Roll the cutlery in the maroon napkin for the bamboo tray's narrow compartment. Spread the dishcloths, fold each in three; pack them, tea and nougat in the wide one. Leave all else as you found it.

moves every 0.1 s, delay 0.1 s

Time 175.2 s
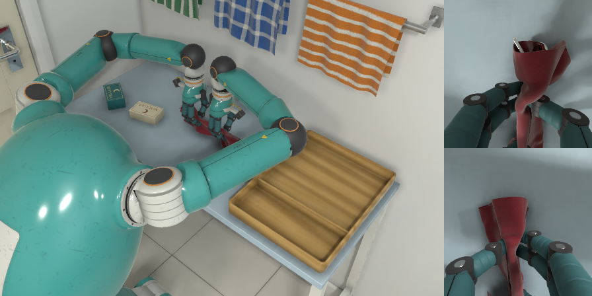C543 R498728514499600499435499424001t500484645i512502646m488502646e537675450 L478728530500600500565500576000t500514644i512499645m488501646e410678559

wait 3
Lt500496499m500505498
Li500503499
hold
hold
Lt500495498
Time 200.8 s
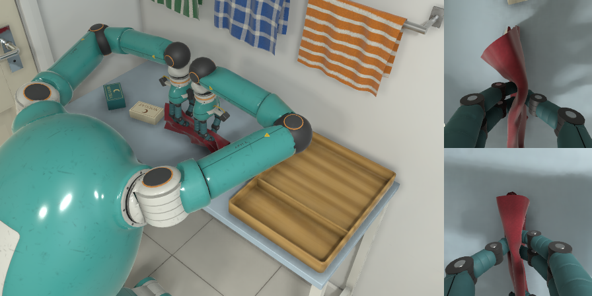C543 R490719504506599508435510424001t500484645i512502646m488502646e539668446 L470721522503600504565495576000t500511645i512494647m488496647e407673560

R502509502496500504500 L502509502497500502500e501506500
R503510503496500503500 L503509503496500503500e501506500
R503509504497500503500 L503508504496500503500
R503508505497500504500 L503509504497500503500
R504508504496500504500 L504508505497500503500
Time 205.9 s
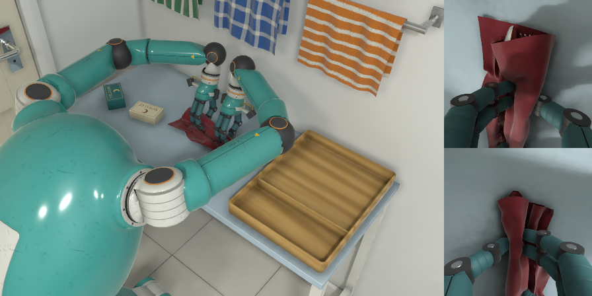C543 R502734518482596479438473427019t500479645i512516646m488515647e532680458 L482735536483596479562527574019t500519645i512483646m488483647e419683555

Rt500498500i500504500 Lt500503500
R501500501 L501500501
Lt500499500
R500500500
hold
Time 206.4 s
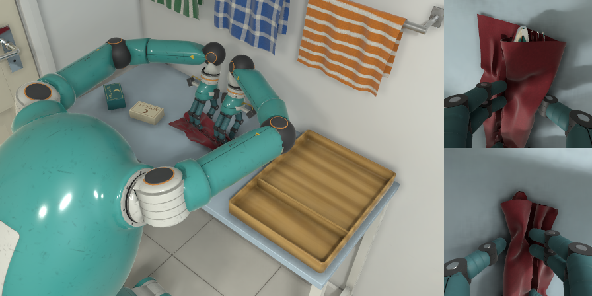C543 R502734519484597481437475426029t500476645i512522646m488522646e533680458 L483734537484597481563525574030t500524645i512478646m488477647e418682555

hold
hold
R501500501502500499500t500496500i500504500m500504500 L500500501502500498500t500504500i500496500m500496500
R502499502503500497500t500488500i500513500m500513500 L501499501503500497500t500512500i500488500m500488500
R502497502504500496500t500480500i500521500m500521500 L501497502504500497500t500520500i500480500m500480500
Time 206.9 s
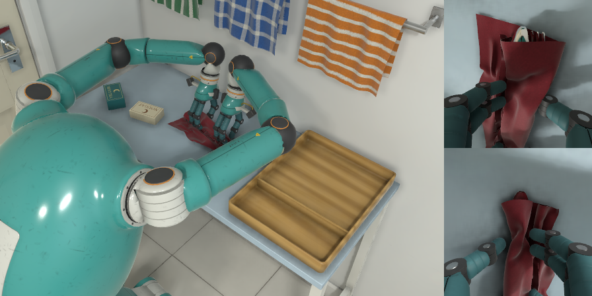C543 R503734519485597483437477426033t500474645i512524646m488524646e533680457 L483734537486597483563522574034t500526645i512476646m488476647e418682555

R502496503505500496500t500483500m500518500 L502496503505500496500t500517500i500482500m500482500
R502495502505500496500i500511500 L501495502505500495500
R501494501505500496500 L500494501505501495500
R501491501505500495500 L499491501505501496500
R500489500505500495500 L499488500505500496500
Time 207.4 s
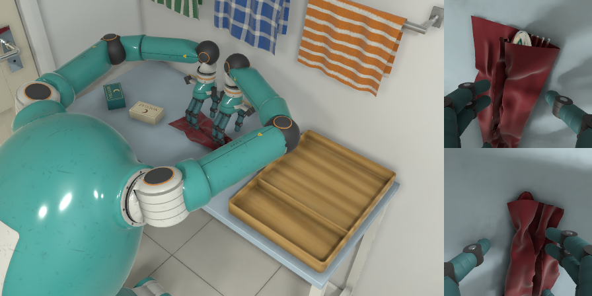C543 R504731521493599492435489424071t500455645i512543646m488544647e534677455 L484732538493599492565510575072t500545645i512456647m488456647e415680557

R500487500505500496500 L499486500505499496500
R500486500504500497500 L499485500504500496500
R499488500503500497500 L500487500503500497500
R500491500502500498500 L500491500502500498500
hold
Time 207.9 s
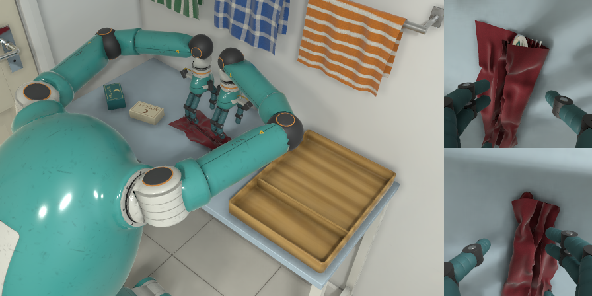C543 R504724521500600500435500424072t500455645i512544646m488544647e536673453 L483725538500600500565500576072t500545645i512456647m488456647e412676558

L500499500
R500500500
hold
Rt500504500i500496500m500496500 Lt500496500i500504500m500504500
R499502499t500512500i500488500m500488500 L500502500500500501500t500495500i500505500m500505500
R497504499498500501500t500512500i500488500m500488500 L500505501499500501500t500495500i500505500m500505500
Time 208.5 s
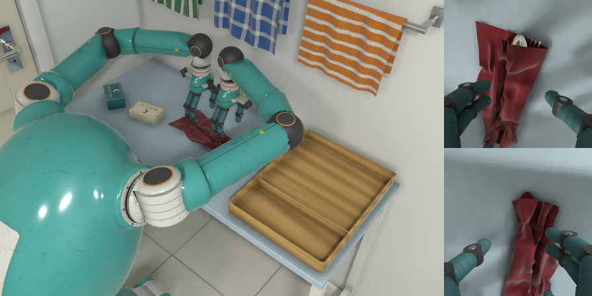C543 R504723521500600500435500424068t500457645i512542646m488542647e536672453 L483724538501600500565499576069t500543645i512457647m488457647e412675558

R497507499497500503500t500507500i500493500m500493500 L500509502498500502500t500495500i500505500m500505500
R496509499497500503500t500504500i500497500m500497500 L500511503498500502500t500497500i500502500m500502500
R496510498496500503500t500503500i500497500m500497500 L501511502498500502500t500493499i500505499m500505499
R497510499496500503500i500498500 L501511501498500502500t500498500i500502500m500502500
R498511500497500503500t500507499i500494499m500494499 L500511500t500501500
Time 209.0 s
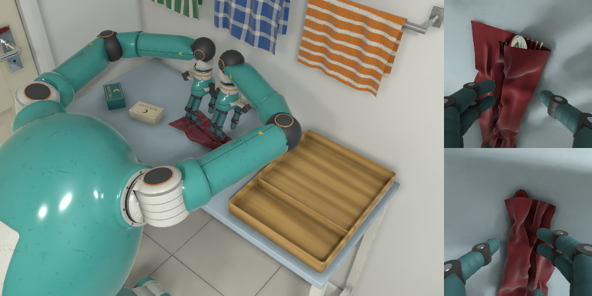C543 R502728520495600494435492424047t500468645i512532647m488532647e535675454 L483729539497600497565505576055t500536645i512464646m488464646e413678558

R499511500498500503500t500502500i500499500m500499500 L500511500499500501500
R499511500498500502500t500506499i500496499m500496499 L500510500
R499510500498500501500t500498500i500500501m500500501 L500509500
R500508500 L500507500
R501506500 L500505500
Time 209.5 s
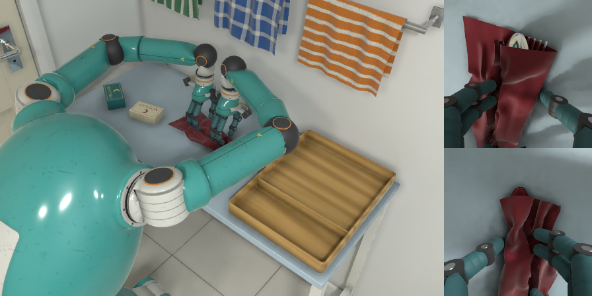C543 R501734520492599490436487425039t500472645i512528646m488528646e534678456 L483735539496600495565507576057t500538645i512464646m488464647e413681557

hold
R500501500
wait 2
R500500500500500501500t500504501i500494500m500494500 Lt500495500i500505500m500505500
hold
Rt500504500i500494499m500494499 Lt500495500i500505500m500505500
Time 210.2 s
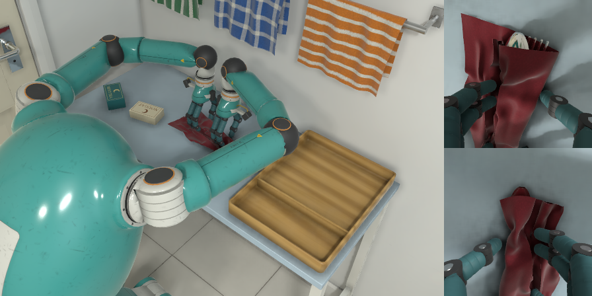C543 R501735520491599490436487425040t500471645i512528647m488528647e534679455 L483735539496600495565506576055t500537645i512465647m488465647e413681557

Rt500506500i500494500m500494500 Lt500495500i500505500m500505500
Rt500506500i500494500m500494500 Lt500495500i500505500m500505500
Rt500505500i500495500m500495500 Lt500495500i500505500m500505500
Rt500505500i500494500m500494500 Lt500495500i500505500m500505500
Rt500505500i500494500m500494500 Lt500495500i500505500m500505500
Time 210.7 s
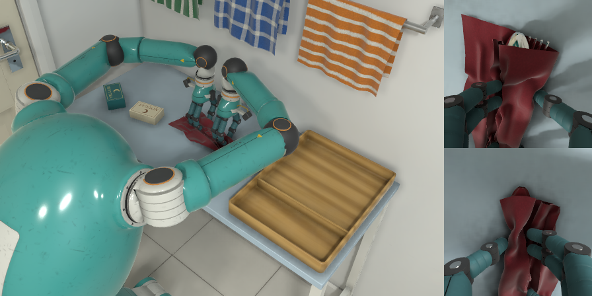C543 R501735520491599490436486425023t500479646i512519647m488519647e534679455 L483735539496600495565506576040t500529645i512472647m488472647e413681557

Rt500505500i500495500m500494500 Lt500495500i500505500m500505500
R501500501t500505500i500494500m500494500 Lt500495500i500505500m500505500
Rt500505500i500494500m500494500 L500501501t500495500i500505500m500505500
Rt500505500i500494500m500494500 Lt500495500i500505500m500505500
R500501500t500506500i500494500m500493500 Lt500495500i500505500m500505500
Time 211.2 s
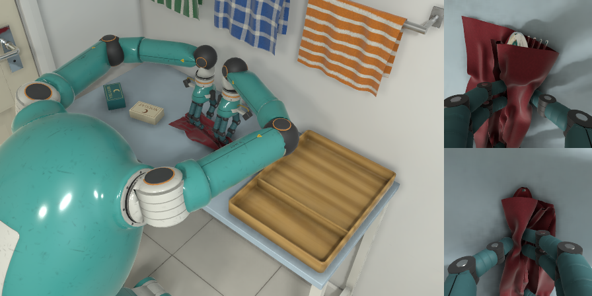C543 R502735520491599490436486425008t500486646i512511647m488511647e534679455 L484735539496600495565506576026t500522645i512479647m488479647e413681557

Rt500506499i500493499m500493499 L501500500t500495500i500506500m500505500
R501502501t500505499i500493499m500497499 Lt500494500i500506500m500505500
Rt500502499i500492499 Lt500494500i500507500m500505500
R501502501t500505498i500496498m500494498 L500501501t500496499i500507499m500506500
R501502501t500509497i500494497m500491497 Lt500498499i500508499m500501500
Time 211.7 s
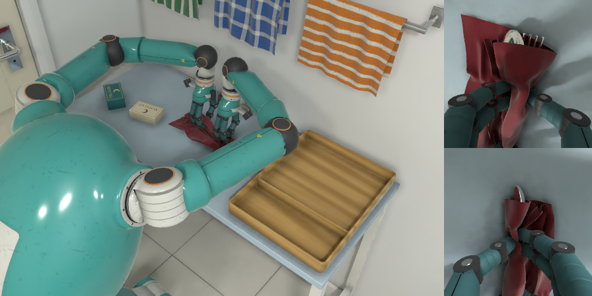C543 R502734520491599490436486425002t500489646i512506648m488509648e534679456 L484735539496600495565506576018t500518647i512483648m488485647e414681557

Rt500511495i500493496m500490496 Li500509498m500500499
R501502501t500511495m500490496
Ri500492496 L500502501t500494498i500506498m500504499
R502502501 Lt500490497i500507497m500507499
Lt500487496i500510496m500509498
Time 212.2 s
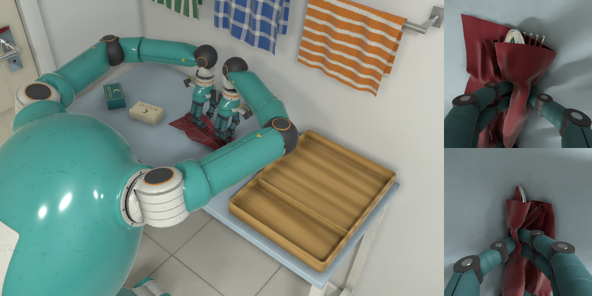C543 R502734521491599490436486425000t500489646i512506647m488507647e534679456 L484735540496600495565506576016t500519647i512485648m488487646e414681557

Lt500490497i500508497m500506498
R501502500 Lt500492497i500508497m500504498
R501502501 Lt500495498i500506498m500502499
L500503502
hold
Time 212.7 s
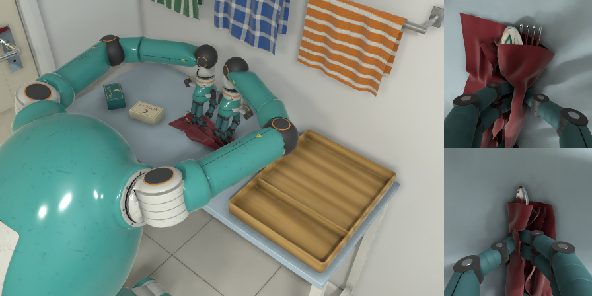C543 R502735521491599490436486425000t500490645i512505647m488506647e534679456 L484735540496600495565506576007t500514645i512489647m488492646e414681557

R501502501 Lt500495498m500503499
hold
Lm500502499
R501503500
R501503501
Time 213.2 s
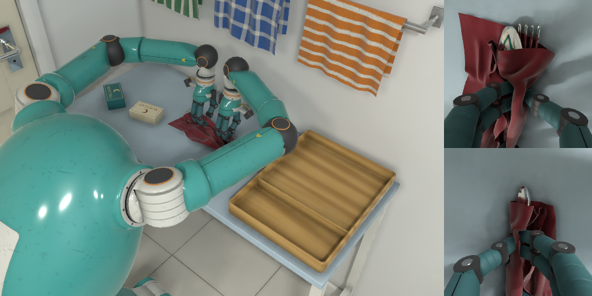C543 R502735521491599490436486425000t500491645i512505647m488505646e534679456 L484735540496600495565506576007t500514645i512489646m488492646e414681557

L500503501
Rt500506498i500495498m500495499 Lm500502500
R501503500
R501503501 L500503501
Rm500495498 Lm500503499
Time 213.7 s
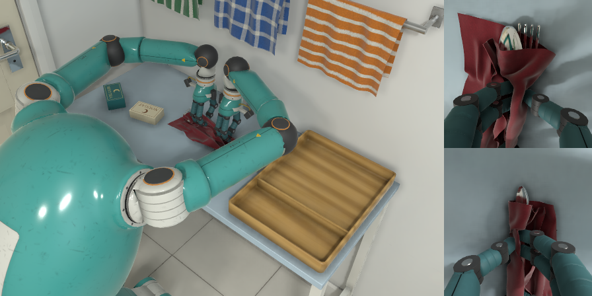C543 R503735521491599490436486425000t500491645i512505647m488505647e534679456 L484735540496600495565506576007t500514645i512489646m488491646e414681557

R501504501 L500503501t500494498i500505498
hold
R502504501 L500503501m500504499
Lt500495498i500504499m500503499
L500503501
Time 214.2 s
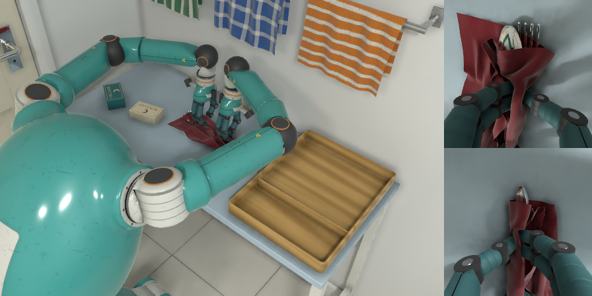C543 R503735522491599490436486425000t500491645i512505647m488506646e533679457 L484735540496600495565506576006t500514645i512490646m488491646e414681557

L500504501499500501500
R501504501t500506498 Lt500497499i500500501m500501500
Rt500505498 Lt500497499
R501504501t500506498m500495499 Lt500498500
R501504501t500507497i500494497m500494498 Lt500497499i500498502
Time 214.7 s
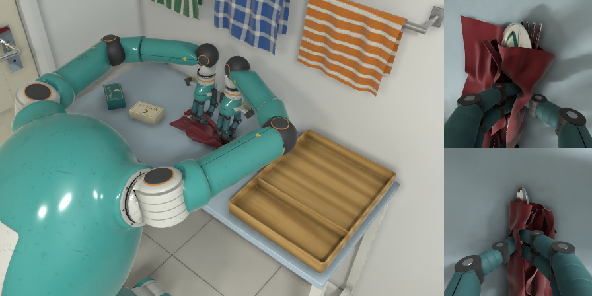C543 R503735522491599490436486425000t500492645i512505647m488505646e533679457 L485735540495600495565507576000t500510644i512497643m488496644e414681557

Ri500493497m500493498 L499508501t500497499i500497503
R501504502t500506497i500494497m500494498 Lt500496499i500500501m500501500
Rt500504498i500495498m500494498 Li500502500
Rm500494498 Lt500495498m500502499
R502504502
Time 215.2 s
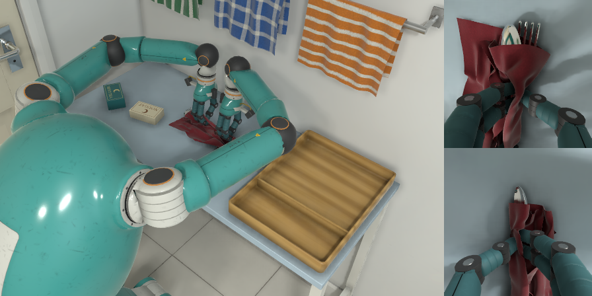C543 R503735522491599490436486425000t500493645i512506647m488506647e533680457 L485735541495600495565507576000t500510644i512495644m488495645e414681557

L500506500
hold
Lt500498499i500502500m500501500
Lt500499500i500501500m500500501
Lt500498500i500502500m500501500
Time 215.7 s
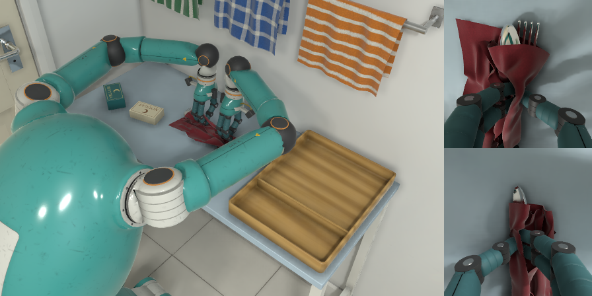C543 R504735522491599490436486424000t500493644i512506647m488507647e533680457 L485735541495600495565507576000t500509643i512494645m488495645e414681557

Lt500496499
Li500503500m500503499
Lt500495498i500503499
hold
Li500503499
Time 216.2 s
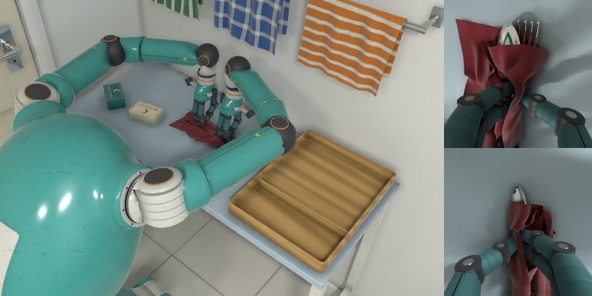C543 R504735522491599490436486424000t500493644i512506647m488507647e533680457 L485735541496600495565507576000t500509644i512494645m488496645e414681557

hold
hold
Rt500504499i500494498
Rt500505498i500493497m500493497 Li500504499
Rm500492497
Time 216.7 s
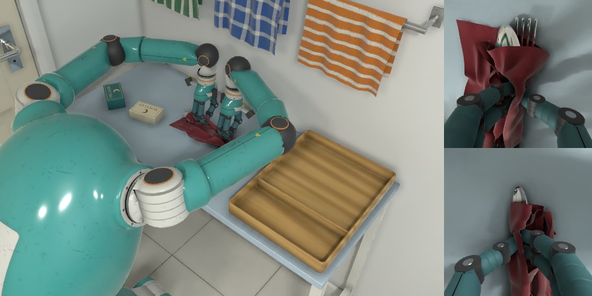C543 R504735523491599490436486425000t500493644i512506647m488506647e533680457 L485735541496600495565507576000t500507643i512493645m488495645e414681557

Rt500506497i500492496m500491496
hold
hold
Rt500506498
hold
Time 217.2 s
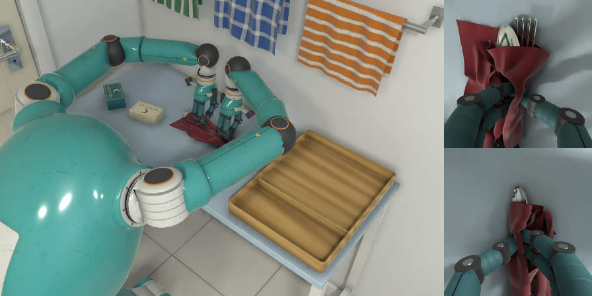C543 R504735523491599490436486425000t500493644i512505647m488506647e533680457 L485735541496600495565507576000t500507642i512493646m488495645e414681557

hold
hold
R502500501500501499500 L499503501500500500500
R503497501501501498500t500508497i500491496m500490496 L500500503501500500500t500495499i500506498m500504498
R504496503502500497500 L502499505502500499500m500505498
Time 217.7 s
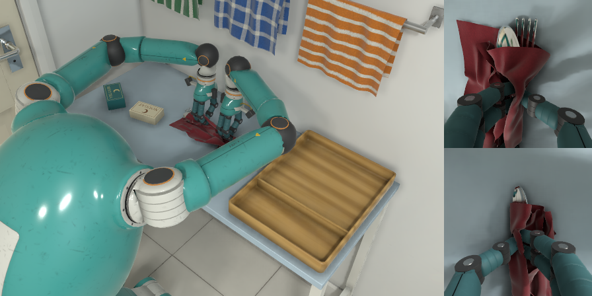C543 R504735523492599490435487425000t500493644i512506647m488506647e533679457 L485735541496600495565506576000t500508643i512494646m488495645e414681557

R505496505503500496500t500505498i500493497m500493497 L504499506502500498500
R506497506504500496500t500504499i500494498m500494498 L505499507503500497500t500494498i500506498m500506498
R507499507504500497500t500504498i500494497m500494497 L506499508503500497500
R507500507503500497500t500505498i500493497 L507500508503500497500
R507500508503500497500m500493497 L507500508503500497500t500494497i500506497m500507497
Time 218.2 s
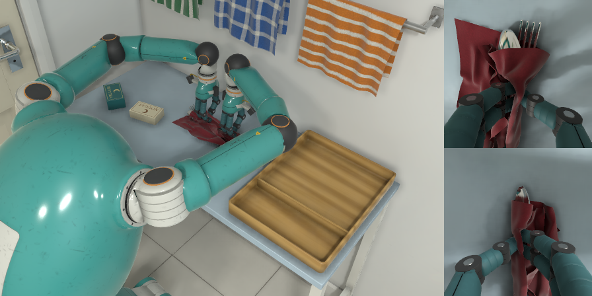C543 R507733526498600497435496424000t500493644i512506647m488506647e533678457 L488734545500600500565500576000t500507643i512495646m488495646e414680557

R507500508504500497500 L507500508503500497500
R507500508504500497500 L507501509503500498500
R508500509503500497500t500506498 L507501508503500498500
R508501509503500497500i500492497 L507501509503500498500
R508501509503500497500m500492497 L507502509502500498500
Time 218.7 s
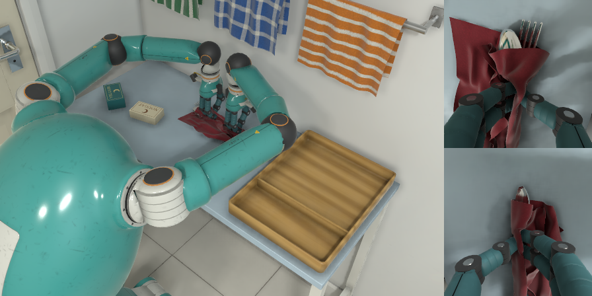C543 R512733531503600503435504424000t500493645i512506647m488506647e533677457 L492734549505600506565493576000t500507643i512495645m488495646e415680556

R508501509503500497500t500506497 L507502509502500498500
R509501509504500497500t500507497m500491496 L507502509503500498500
R509501509504500497500t500506497m500492496 L508502509503500498500t500494498i500506498
R509501509503500497500t500507497 L508501509502500498500
R508501509503500497500i500492496 L507502509503500497500
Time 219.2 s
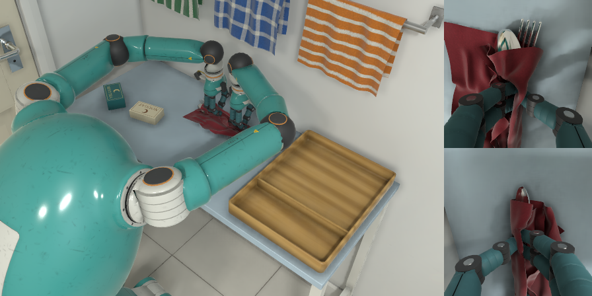C543 R516733536509599509435513425000t500493645i512505647m488505647e532677458 L496734554508599510564487575000t500507644i512495646m488495646e417680556

R508501509503500498500 L507502509503500497500t500493497
R509501509503500498500i500491496 L507501509503500498500i500507497
R508501509503500497500 L507501509503500498500
R508500509503500497500t500509496m500491496 L507501509502500498500
R508500509502500497500i500490496m500490496 L506501508502500498500
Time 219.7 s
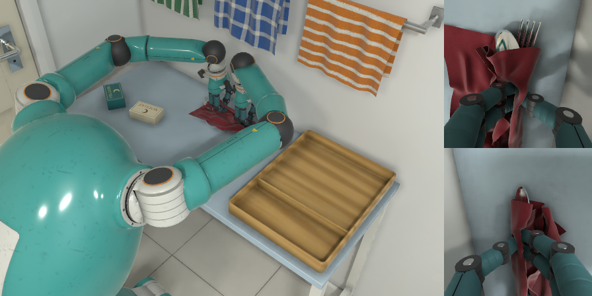C543 R521733541513598515436520426000t500493645i512505647m488505647e531677459 L500734559513598515564480574000t500507644i512495646m488495646e418680555

R507500508502500498500 L506501507502500498500
R505500506502500499500i500490495 L504501506502500498500
R504501504502500499500 L503500504
hold
L501501501
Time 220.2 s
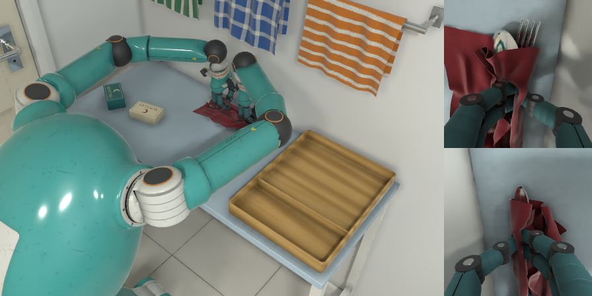C543 R523733545516597518437524426000t500493645i512505647m488505647e530677460 L502734562515597518563476574000t500507644i512495646m488495646e419680554

hold
hold
Rt500506498i500493497m500493497
Rt500504499i500495498m500495498
hold
hold
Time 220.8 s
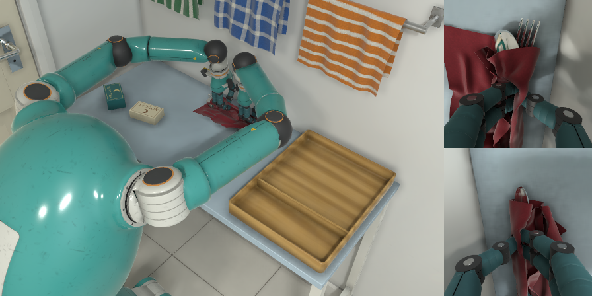C543 R523733545516597518437525426000t500493645i512505647m488505647e530677460 L503735562516597518563476574000t500507644i512495646m488495646e419680554

Lt500497498i500504498m500504498
Lt500499500i500502499m500503499
R500500500499500500500t500501499i500498498m500498498 L500500500t500501500i500500499m500500499
R500499500498500501500t500493500i500507499m500507499 L500499500499500501500t500508501i500492500m500492500
R500499500498500502500t500486500i500515499m500515499 L500498500498500502500t500514502i500485501m500484501
R500499500498500502500t500485500i500517500m500517500 L500498500497500502500t500514501i500484501m500484501
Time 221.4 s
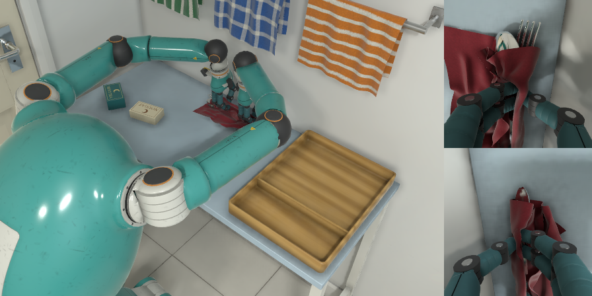C543 R524733544515597517436522426001t500489645i512508646m488508646e530677461 L502734562514597517563478574003t500511644i512492645m488492646e419680554

R499499500497500503500 L500498498497500503500
R498499499497500503500t500495500i500506500 L499498498497500503500
R498499499497500503500 L499498498496500503500t500502500
R498499498496500503500 L499498499496500503500
R498499498496500503500 L498499498497501503500
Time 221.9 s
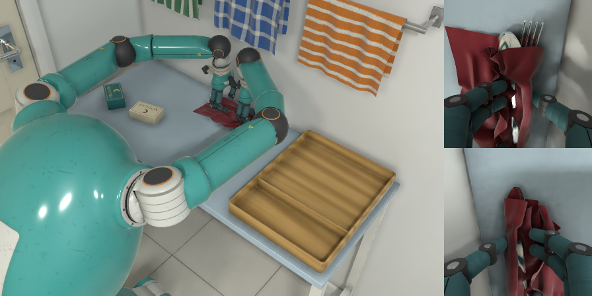C543 R523733544510599511435515425029t500477645i512522646m488523646e528677463 L502733561509599510564486575028t500523645i512478646m488478647e422679553

R498500498497500503500 L498500497497501503500
R497500497497500503500 L497500496497500503500
R497500496497500503500 L496500495497500503500
R496500495497500503500 L495500494497500503500
R495501494497500502500 L495500494497500503500
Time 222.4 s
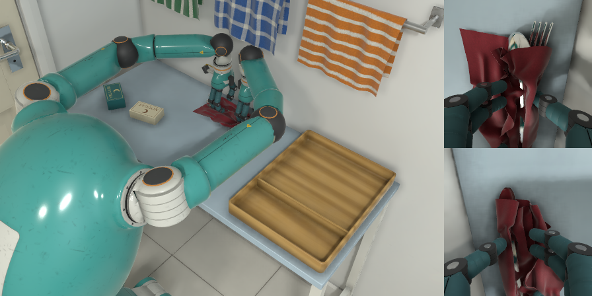C543 R521733542504600505435506424029t500476645i512522646m488523646e527677464 L500733559503600505565494575029t500524645i512478646m488478647e424679552

R494501493497500502500 L494500493497500502500
R494501493497500503500 L493500493497500502500
R493501492497500502500 L492499493
R492500491 L491499492
R492499490 L492498492
